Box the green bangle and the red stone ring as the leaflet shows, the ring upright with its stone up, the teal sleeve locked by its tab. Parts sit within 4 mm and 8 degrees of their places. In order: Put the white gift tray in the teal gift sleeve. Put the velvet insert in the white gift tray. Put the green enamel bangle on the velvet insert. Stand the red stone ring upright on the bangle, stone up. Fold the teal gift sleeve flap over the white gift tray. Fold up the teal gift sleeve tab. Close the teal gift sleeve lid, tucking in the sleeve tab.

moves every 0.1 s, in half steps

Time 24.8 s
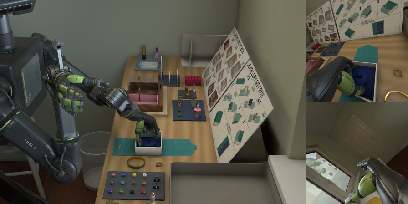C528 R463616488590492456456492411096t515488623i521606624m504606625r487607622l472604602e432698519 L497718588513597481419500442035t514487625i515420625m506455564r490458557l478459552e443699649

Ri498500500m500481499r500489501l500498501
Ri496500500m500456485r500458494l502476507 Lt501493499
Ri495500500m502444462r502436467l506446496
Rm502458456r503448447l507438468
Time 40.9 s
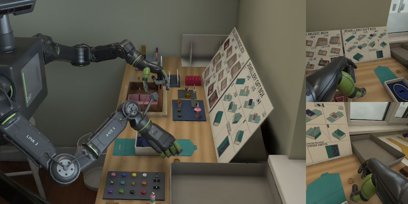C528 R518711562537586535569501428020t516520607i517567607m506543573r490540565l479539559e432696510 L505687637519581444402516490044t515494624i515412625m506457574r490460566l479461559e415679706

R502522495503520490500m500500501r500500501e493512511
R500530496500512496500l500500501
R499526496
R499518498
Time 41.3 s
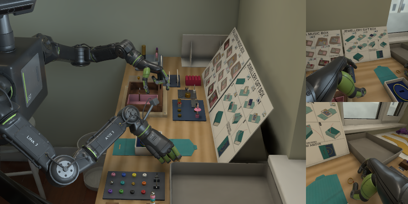C528 R519717561542585533563499422018t516523606i517570608m506543574r490540566l479539560e431698512 L505687637519581444402516490044t515494624i515412625m506457574r490460566l479461559e415679706

R497510499
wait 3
Lt500501500
Lt500504501i500495501
Lt500511500i500488500
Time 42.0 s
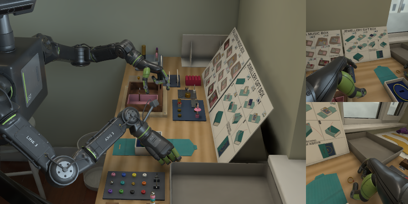C528 R519718561542585533563499423018t516523606i517570608m506543574r490540566l479539560e430699512 L505687637519581444402516490049t515496625i515409626m506457574r490460566l479461559e415679706

Lt500515499i500485499
Lt500514498i501488498
hold
hold
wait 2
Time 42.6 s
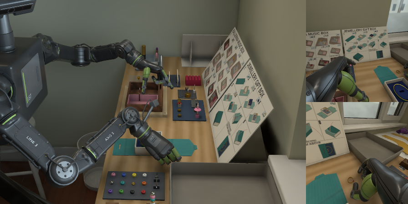C528 R519718561542585533563499423018t516523606i517570608m506543574r490540566l479539560e430699512 L505687637519581444402516490072t515512623i515395624m506457574r490460566l479461559e415679706

R511512511502500499500 Lt500489501i499511501
R522528519
R520536518502502499500 Lt500487501i500513501
R510534509 Lt500490496i500513490
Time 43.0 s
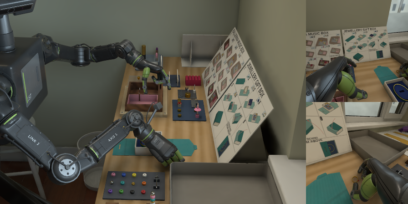C528 R522723564542584533563500422018t516523606i517570608m506543574r490540566l479539560e431699516 L505687637519581444402516490054t515501624i515406625m506457574r490460566l479461559e415679706

R501520504 Lt500488490i500513486
Lt501487483i501511483
Rt500501501 Lt501491486i502509490
Lt501489491i502510496
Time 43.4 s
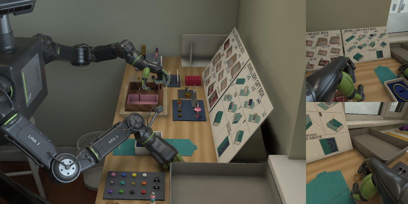C528 R523726565542584534563500422018t517523606i517570608m506543574r490540566l479539560e430700517 L505687637519581444402516490031t516485610i516423608m506457574r490460566l479461559e415679706

Lt501489497i501506500
Lt500497499i501504499m500500499r500500499
R499500498 Li500503500m500500501
Lt500500499
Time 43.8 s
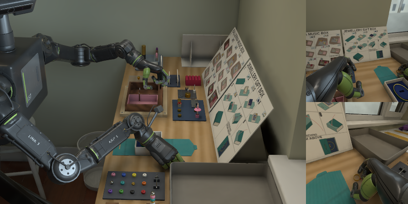C528 R523726565542584534563500422018t517524606i517570608m506543574r490540566l479539560e430700517 L505687637519581444402516490020t517479607i517430607m506457574r490460566l479461559e415679706

Lt500498500m500500501
Lt500496500
R499502498 Lt500496499i501504498m500500499
Lt500498500i500499500
